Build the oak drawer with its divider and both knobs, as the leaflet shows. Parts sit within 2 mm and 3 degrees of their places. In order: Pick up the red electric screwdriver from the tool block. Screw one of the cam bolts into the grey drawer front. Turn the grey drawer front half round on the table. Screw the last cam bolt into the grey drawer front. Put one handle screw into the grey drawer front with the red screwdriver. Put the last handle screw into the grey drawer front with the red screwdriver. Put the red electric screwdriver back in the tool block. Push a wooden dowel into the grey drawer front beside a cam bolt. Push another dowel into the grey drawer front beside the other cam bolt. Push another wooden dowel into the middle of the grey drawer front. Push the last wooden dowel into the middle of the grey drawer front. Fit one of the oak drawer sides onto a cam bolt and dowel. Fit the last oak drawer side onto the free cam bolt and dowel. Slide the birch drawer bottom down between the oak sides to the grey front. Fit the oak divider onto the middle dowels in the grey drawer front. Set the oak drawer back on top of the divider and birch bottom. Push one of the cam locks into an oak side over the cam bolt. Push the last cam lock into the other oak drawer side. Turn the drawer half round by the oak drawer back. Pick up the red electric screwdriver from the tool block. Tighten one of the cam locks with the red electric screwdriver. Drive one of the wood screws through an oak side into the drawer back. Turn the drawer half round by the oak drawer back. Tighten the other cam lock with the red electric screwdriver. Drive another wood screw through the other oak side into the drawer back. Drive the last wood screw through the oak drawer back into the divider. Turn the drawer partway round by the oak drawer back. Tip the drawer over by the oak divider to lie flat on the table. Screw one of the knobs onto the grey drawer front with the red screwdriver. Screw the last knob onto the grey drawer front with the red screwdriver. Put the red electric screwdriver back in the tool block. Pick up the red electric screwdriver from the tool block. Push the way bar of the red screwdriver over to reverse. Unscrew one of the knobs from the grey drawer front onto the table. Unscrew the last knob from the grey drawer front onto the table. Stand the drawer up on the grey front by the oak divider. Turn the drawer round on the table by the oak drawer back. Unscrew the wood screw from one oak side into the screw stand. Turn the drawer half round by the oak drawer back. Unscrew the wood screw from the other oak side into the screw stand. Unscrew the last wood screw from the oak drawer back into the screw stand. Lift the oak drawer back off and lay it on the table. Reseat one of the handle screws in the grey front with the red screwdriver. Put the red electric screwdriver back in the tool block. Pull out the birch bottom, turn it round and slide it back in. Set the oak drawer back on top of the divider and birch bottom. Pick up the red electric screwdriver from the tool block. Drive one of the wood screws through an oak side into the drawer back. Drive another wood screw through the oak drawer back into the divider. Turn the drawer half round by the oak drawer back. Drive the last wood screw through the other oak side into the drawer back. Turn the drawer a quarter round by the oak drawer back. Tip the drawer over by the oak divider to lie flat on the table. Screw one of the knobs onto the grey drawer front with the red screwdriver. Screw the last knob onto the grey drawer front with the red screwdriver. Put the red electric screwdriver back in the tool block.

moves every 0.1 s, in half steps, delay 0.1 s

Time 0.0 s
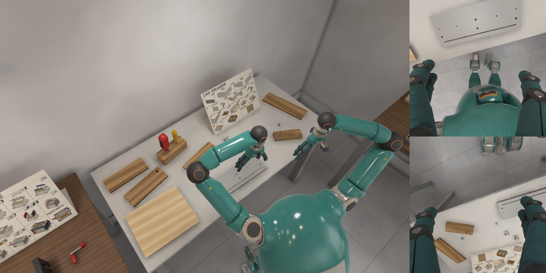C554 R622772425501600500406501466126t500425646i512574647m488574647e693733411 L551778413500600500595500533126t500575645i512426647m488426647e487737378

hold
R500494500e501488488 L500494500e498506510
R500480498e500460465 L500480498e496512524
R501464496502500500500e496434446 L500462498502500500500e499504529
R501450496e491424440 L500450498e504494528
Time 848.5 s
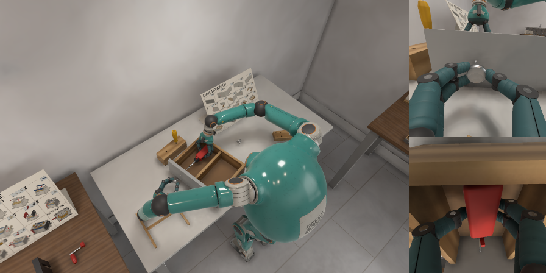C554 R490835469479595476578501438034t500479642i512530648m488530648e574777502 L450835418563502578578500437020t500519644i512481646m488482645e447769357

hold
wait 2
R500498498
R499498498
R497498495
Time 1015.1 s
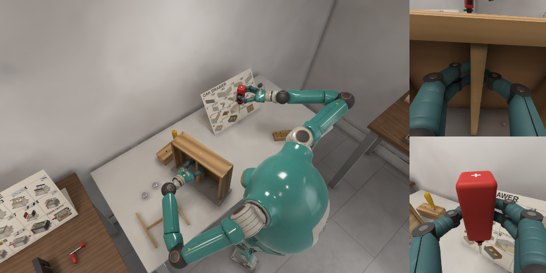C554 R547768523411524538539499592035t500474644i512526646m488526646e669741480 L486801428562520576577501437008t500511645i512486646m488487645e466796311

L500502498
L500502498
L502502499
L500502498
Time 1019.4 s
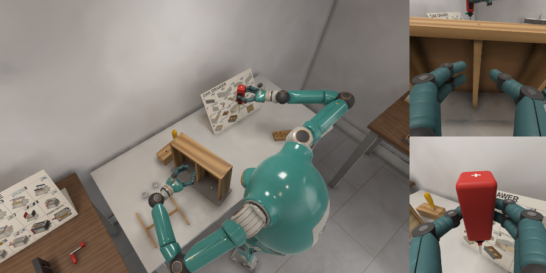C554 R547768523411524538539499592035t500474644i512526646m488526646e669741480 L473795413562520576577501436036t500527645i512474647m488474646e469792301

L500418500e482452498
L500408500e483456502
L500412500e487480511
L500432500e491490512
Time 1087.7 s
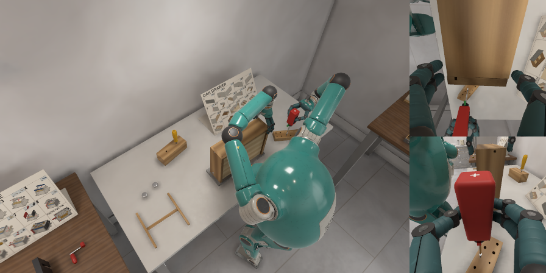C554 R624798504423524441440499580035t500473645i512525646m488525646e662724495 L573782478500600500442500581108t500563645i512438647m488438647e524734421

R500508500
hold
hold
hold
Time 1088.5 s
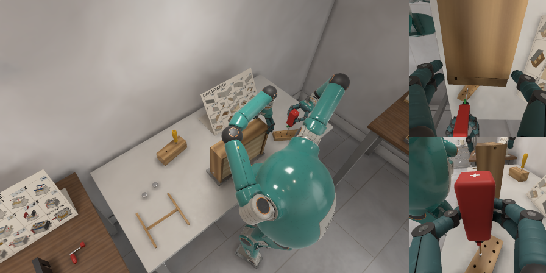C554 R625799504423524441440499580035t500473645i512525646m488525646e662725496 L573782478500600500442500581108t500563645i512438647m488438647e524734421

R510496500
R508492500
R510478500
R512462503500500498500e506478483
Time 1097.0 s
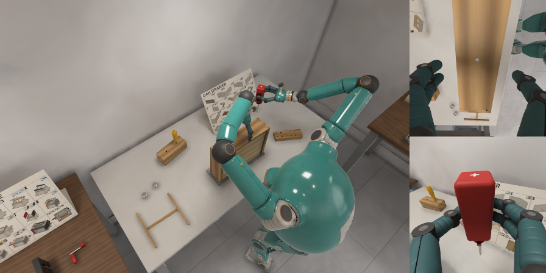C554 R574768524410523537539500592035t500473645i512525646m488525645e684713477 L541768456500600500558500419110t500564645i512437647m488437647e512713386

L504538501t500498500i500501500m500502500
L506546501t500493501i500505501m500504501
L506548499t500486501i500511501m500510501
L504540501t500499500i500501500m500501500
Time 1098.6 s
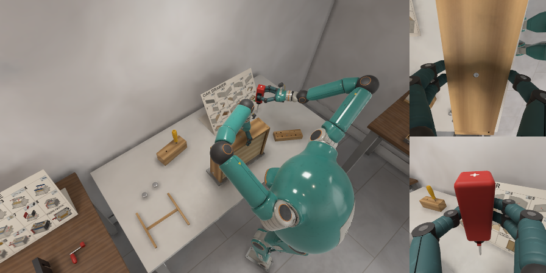C554 R574768524410523537539500592035t500473645i512525646m488525645e683713477 L542782456499600500558500419091t500554645i512446646m488446646e511718389

Lt500456493i500536497m500535497
Lt500450489i500540495m500539495
Lt500449487i500543493m500542493
Lt500449486i500544492
Lm500543492
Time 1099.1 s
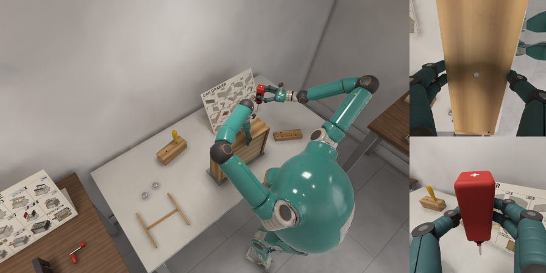C554 R574768524410523537539500592035t500473645i512525646m488525645e683713477 L542782456499600500558500419087t500552646i512448647m488448647e511718389

Lt500450487
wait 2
L500500498500508500500
L500500498500518500500
L499500498500534500500
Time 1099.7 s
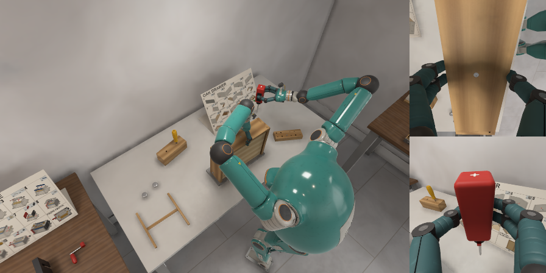C554 R574768524410523537539500592035t500473645i512525646m488525645e683713477 L542782456499600500556500417087t500552645i512447646m488448647e510718389

L499500498500548500500
L497500497500556500500
L497500497500560500500m500541493
L497500497500562500500
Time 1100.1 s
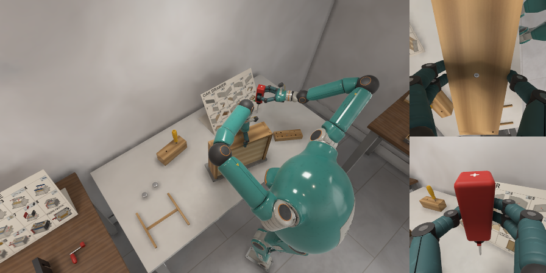C554 R574768524410523537539500592035t500473645i512525646m488525645e683713477 L542782456499600500528500404088t500553645i512447646m488449646e509720389

L497500497498564500500
L496500499498564500500e494510499
L496500499500564498500
L498500500500564500500
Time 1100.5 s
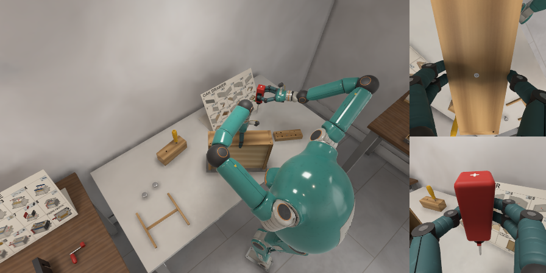C554 R574768524410523537539500592035t500473645i512525646m488525645e684713477 L541782456499600500488500401088t500553645i512447646m488449646e507723389

L498500500500564500500
L498500501500564500500
L498500501498562500500e498506500
L498500501500562500500
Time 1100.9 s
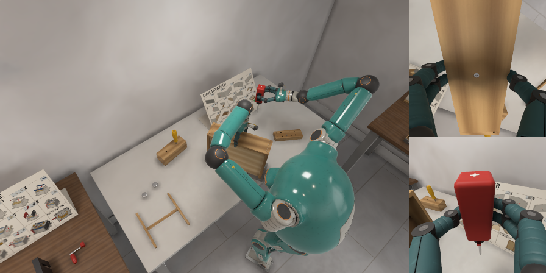C554 R574768524410523537539500592035t500473645i512525646m488525645e684713477 L540782456500600500450500414088t500553645i512447646m488449646e506726389

L498500501500564500500
L498500500500564500500
L500500502500564500500
L500500502498564500500
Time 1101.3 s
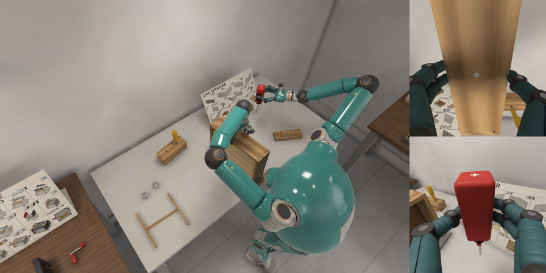C554 R574768524410523537539500592035t500473645i512525646m488525645e684713477 L540782456500600501420501441088t500553645i512447646m488449646e505728389

L501500502498564501500
L501500502500564500500e501506504
L501500502500564500500
L500500502500562502500
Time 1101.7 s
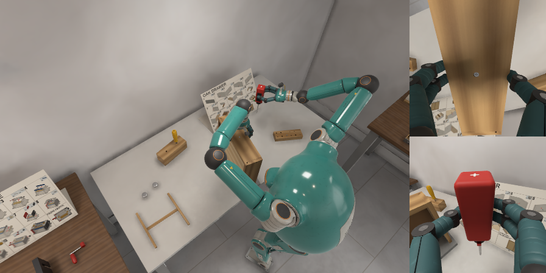C554 R574768524410523537539500592035t500473645i512525646m488525645e684713477 L540782457500600500403501478088t500553645i512447646m488449646e505730390

L501500502500562500500
L501500502500562500500
L504500501500564502500
L504500501500564502500e503504505
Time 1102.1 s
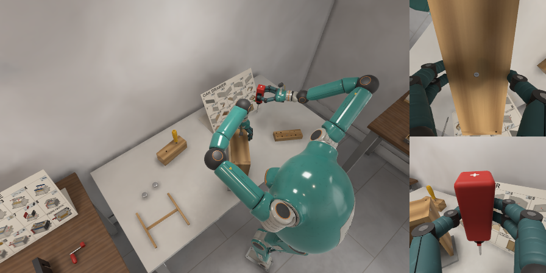C554 R574768524410523537539500592035t500473645i512525646m488525645e684713477 L540782457500600500402500517088t500553645i512447646m488449646e505732391

L503500503500564500500
L503500503500564500500
L504500501500564500500
L504500501500564500500
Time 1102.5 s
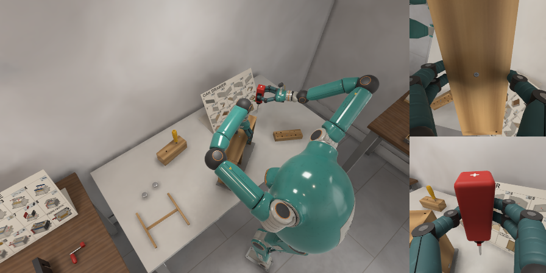C554 R574768524410523537539500592035t500473645i512525646m488525645e684713477 L540782458501600500417500555088t500553645i512447646m488449646e505734392

L504500501500558500500e501502502
L504500501500548500500
L502500500500534500500
hold
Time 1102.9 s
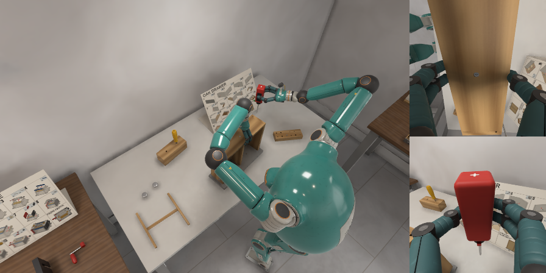C554 R574768524410523537539500592035t500473645i512525646m488525645e684713477 L541782458501600500439500579088t500553645i512447646m488449646e505735393

L500500498500508500500
hold
hold
L500500500500502500500t500460494i500534496m500531497
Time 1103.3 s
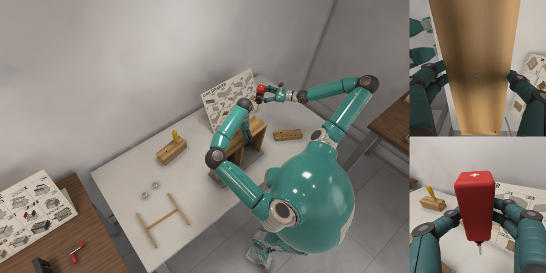C554 R574768524410523537539500592035t500473645i512525646m488525645e684713477 L541782458501600500442500582088t500553645i512447646m488449646e505735393

Lt500486500i500512500m500511500
Lt500501500i500499500m500499500
Lt500502500i500498500m500498500
Lt500503500i500497500m500497500
Lt500503500i500497500m500496500
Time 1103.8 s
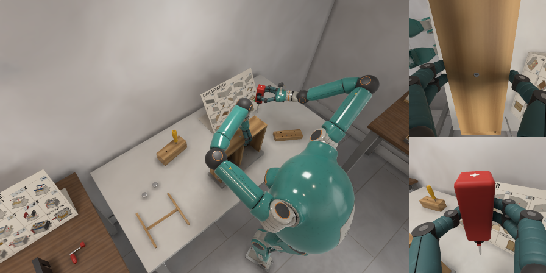C554 R574768524410523537539500592035t500473645i512525646m488525645e684713477 L541782458501600500442500582093t500556645i512445646m488447646e505735393

Ri500464483m500463481 Lt500511500i500489500m500489500
Lt500508500i500492500m500492500
Lt500505500i500496500
Li500501500
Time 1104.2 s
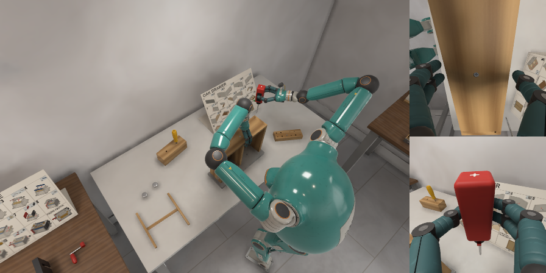C554 R574768524410523537539500592035t500473645i512525646m488525645e684713477 L541782458501600500443500582110t500564645i512436646m488438647e505735393

Lt500499500
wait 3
L500490498
L500478498
L500460500
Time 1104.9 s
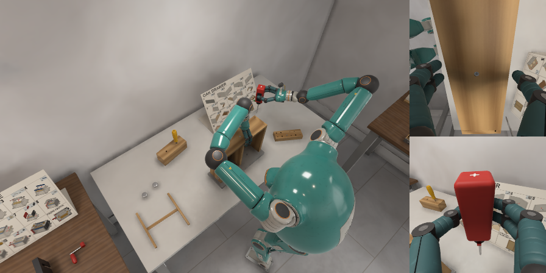C554 R574768524410523537539500592035t500473645i512525646m488525645e684713477 L541781458501600500443500582110t500564645i512437646m488437647e506735393

L500452500
L500458500
L500472500
L500486500
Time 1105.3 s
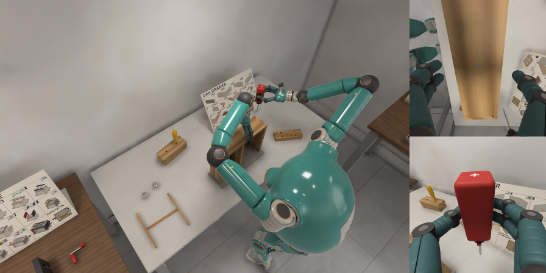C554 R575768524410523538539500592035t500473645i512525646m488525645e684713477 L541773458501600500443500582110t500564645i512437646m488437647e507731393

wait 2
Lt500502500i500498500m500497500
Lt500512497i500488497m500487497
Lt500526490i500474491m500473491
Lt500532483i500467484m500467484
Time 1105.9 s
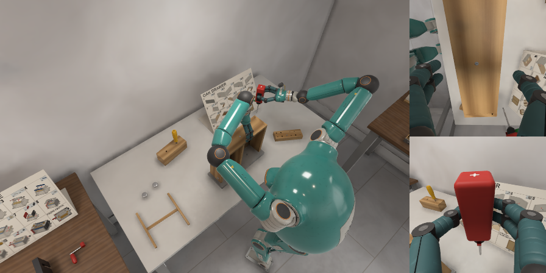C554 R574768524410523537539500592035t500473645i512525646m488525645e684713477 L541771458501600500443500582117t500567645i512434646m488433646e508730393

Lt500526483i500472485m500473485
hold
Lm500493495
hold
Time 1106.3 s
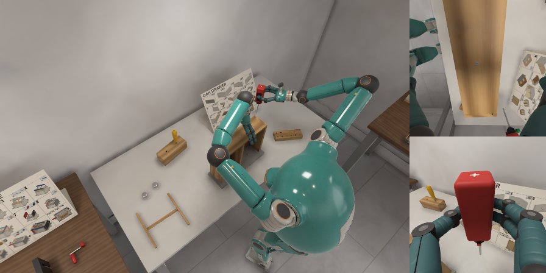C554 R574768524410523537539500592035t500473645i512525646m488525645e684713477 L541771458501600500443500582126t500600627i512399630m488400631e508730393

hold
Le503482495
Le509458488
Le513450487
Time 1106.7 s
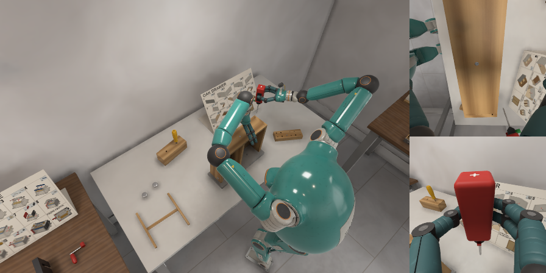C554 R574768524410523537539500592035t500473645i512525646m488525645e684713477 L541771458501600500443501582126t500601626i512397629m488398629e508729392

Le518446486
Le522446487
L500498500e522452487
Le523454489
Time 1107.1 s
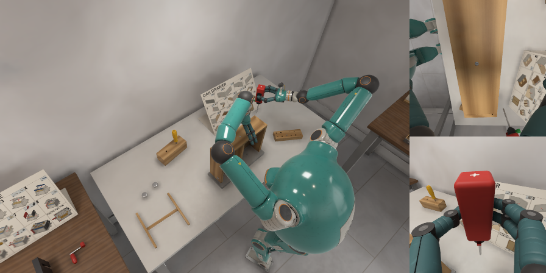C554 R574768524410523537539500592035t500473645i512525646m488525645e684713477 L541771458500600500443500582126t500601626i512397629m488398629e511717389

R500496500502500500500 L498498501502500500500t500495505i500507504m500507504e522462487
R496488501510496502500 L493492513508498502500i500512507m500511507e508482492
R491474502520492503500 L485482529518496504500
R484456507536486506500 L473468553533492508500t500495505i500504502m500504502
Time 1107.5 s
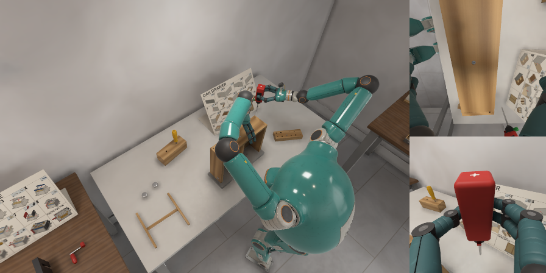C554 R574767524410521537538498593035t500473645i512525646m488525645e684713477 L540770459500600502442498582126t500598629i512404633m488404633e515710387

R479444510550480508500 L465460572544488512500t500497502i500499499m500499499
R477436509557478509500 L460450585553486512500t500486508i500509504m500509504e504480484
R478436505559476510500 L461442589556486513500t500497502i500499499m500499499
R481440495559476512500 L464432582557492511500i500499500m500501500
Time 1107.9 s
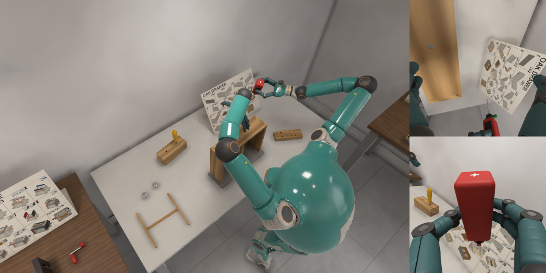C554 R570756525405506530526468591035t500473645i512525646m488525645e684716480 L533762474492595531437471572126t500592634i512409636m488409635e515708385

R484444488559476512500 L472424574557496511500t500504498i500497499
R487448485557478511500 L478418567555500509500
R490452481557478511500 L485410562553506508500e498488483
R493460476557476511500 L491406557553510508500m500499500e498488483
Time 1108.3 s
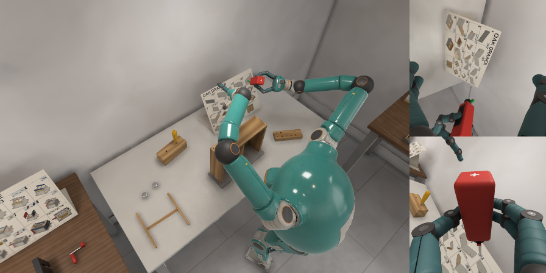C554 R566742522401488509515430570035t500473645i512525646m488525645e683719483 L526743494483570570439437548126t500591635i512409636m488410635e515705382

R497466470557476511500 L500400551553514508500e495492485
R502474466559476510500 L515398541553522508500e491496486
R505482462559474510500 L528402529551528510500
R507486461557474511500 L539406517547532511500
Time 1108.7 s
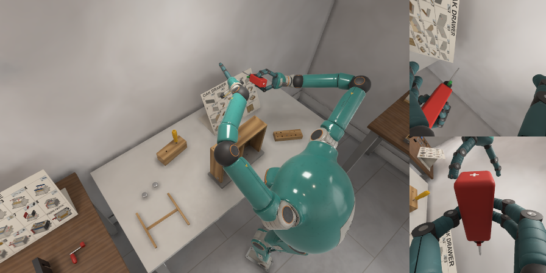C554 R566735515403482483511407535035t500473645i512525646m488525645e682721486 L528721504491537592448419527126t500592634i512409636m488409635e514703378

R509494461557474509500 L548414507542536512500
R513502460557474509500 L559428493536544515500
R517510463553474508500 L566446483529546515500e513472480
R516510469544478506500 L557466476521538515500e547438474
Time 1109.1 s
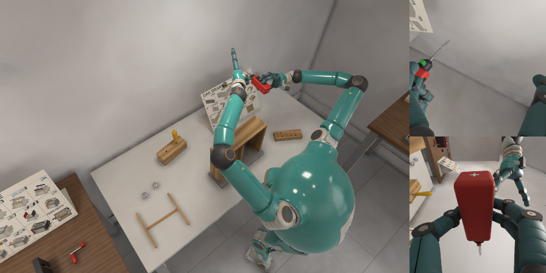C554 R569735506410488458515401496035t500473645i512525646m488525645e681723489 L540703505517510598462409515126t500592634i512409636m488409635e511705376

R514510477534484504500 L545482476511530513500
R513510480530486505500 L537490476508528510500
R515512481532484503500 L542498471505530514500
R518526477542478504500 L551520457503540521500
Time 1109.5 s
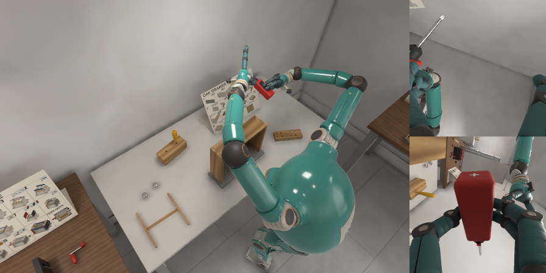C554 R572738500416498445520406473035t500473645i512525646m488525645e680724490 L550699500538503592475404514126t500592634i512409636m488409635e520694371

R526536475552474504500 L561538440498548528500e501492488
R532542477555472503500 L553556432491548531500e493498488
R536546480557470501500 L537568431486544534500e491500488
R538552488558470497500 L520584433480538534500e490502489
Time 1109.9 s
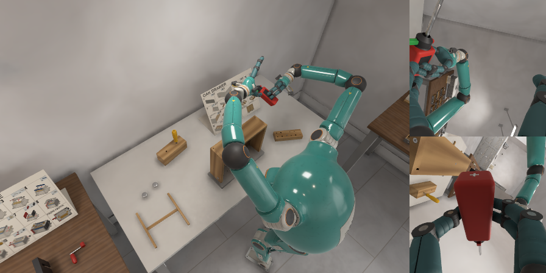C554 R577745495426517435529420447035t500473645i512525646m488525645e680725490 L561707488562514578497402520126t500592634i512409636m488409635e521692368

R538550497556470497500 L507588434477532536500e492502490
R540552505555472494500 L495590435475526537500e492502490
R543552510555472492500 L482594436472522539500e492504492
R547548517556472490500 L469588439472516539500e492502492
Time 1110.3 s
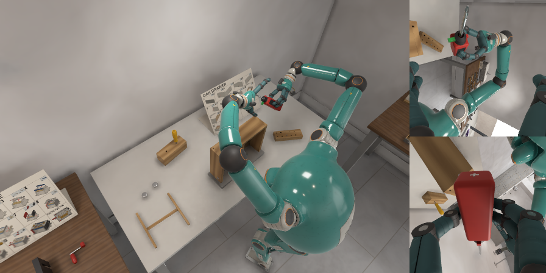C554 R587759495444551435542450425035t500473645i512525646m488525645e679724490 L563729472570546554532412534126t500592634i512409636m488409635e518692366

R547546525554472488500 L456586442472512539500e492502492
R548540534555474486500 L451582445473510537500e494502492
R552538543556476482500 L447582445470506538500e495502497
R556530550556478480500m500464482 L439574445472502539500e496500493
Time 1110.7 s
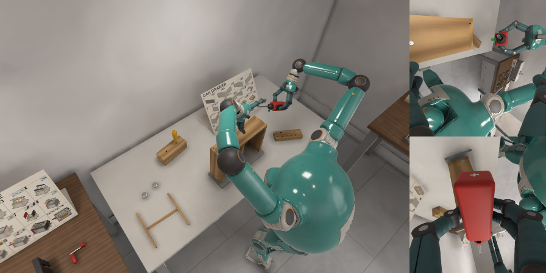C554 R598770501462579452555478419035t500473645i512525646m488525645e681721487 L553748459557574536558433546126t500592634i512409636m488409635e516693364

R554526552552480479500 L430562447474500541500e494502490
R545536545544482479500 L422560447472496541500e487508493
R533542534532488485500 L421554451474492541500e487508493
R520540521518494492500 L423554453476492540500e493504496
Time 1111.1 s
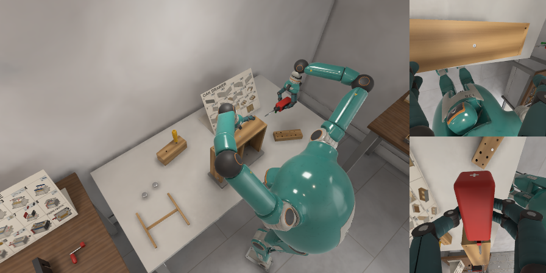C554 R609778512480596480564497423035t500473645i512525646m488525645e681717483 L537762447532593521572462558126t500592634i512409636m488409635e514694362

R508534508507498497500 L430556457478494534500e491510504
R502516500 L455538473484496523500e495506503
L477524486493498513500
L493512494497500505500
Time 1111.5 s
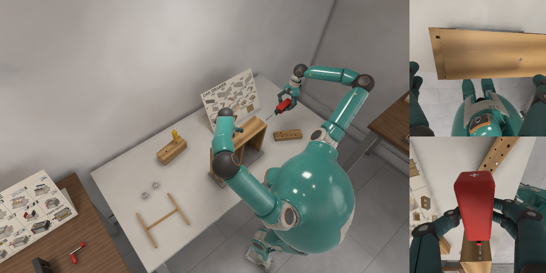C554 R611784514483597485565500424035t500473645i512525646m488525645e681716482 L524772440511599509575486565126t500592634i512409636m488409635e512696362

hold
R500498500
hold
L500502500
L500514500
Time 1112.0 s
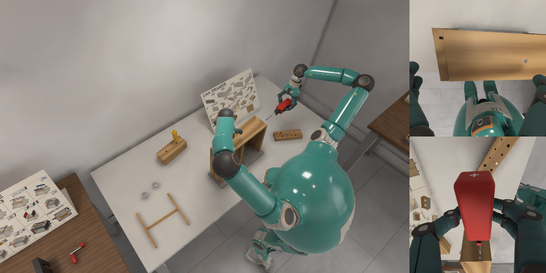C554 R611784514483597485565500424035t500473645i512525646m488525645e682716482 L523773439509599508575488565126t500592634i512409636m488409635e512696362

L501528502
L503542505
L505546505502502500500
L507540506
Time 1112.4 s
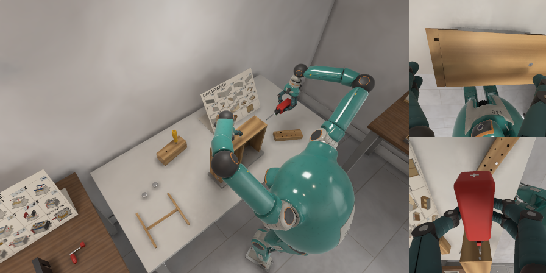C554 R611784514483597485565500424035t500473645i512525646m488525645e682716482 L524779440510599508575488565126t500592634i512409636m488409635e511698364

L507530506
L503524503
L502522500
L500520498
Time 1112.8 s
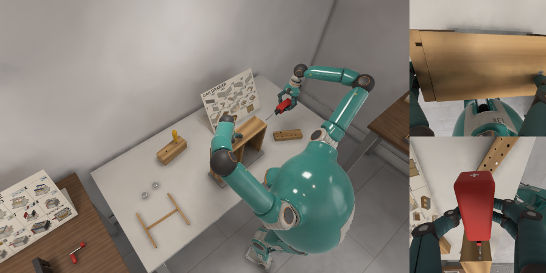C554 R611784514483597485565500424035t500473645i512525646m488525645e682715482 L525785441510599509576487564126t500594633i512409636m488409635e510700367

L500518498t500496503e508498510
L502516500e511496513
Lt500493505
Lt500492506i500501500
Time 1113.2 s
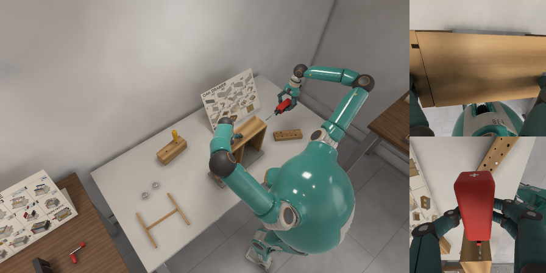C554 R611784514483597485565500424035t500473645i512525646m488525645e681716482 L524787441512599511575484564126t500597631i512409636m488409635e509700366

Lt500491507m500501500
R498498501 Lt500490507
R491498496 L502512499t500490507
R483496492 Lt500489508
R482496490 Lt500489508
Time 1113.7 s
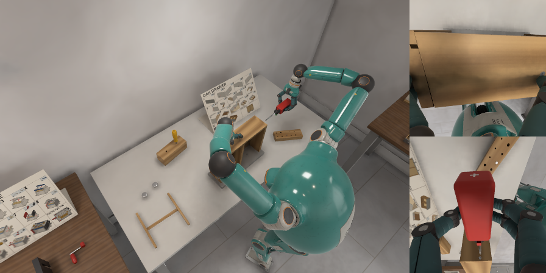C554 R610784513483597485565500424035t500473645i512525646m488525645e681716482 L525787441512599512575483563126t500596632i512409635m488409635e509700366

R486498491 Lt500488508m500501501
R491498496 Lt500488508
Lt500488508
Lt500487508
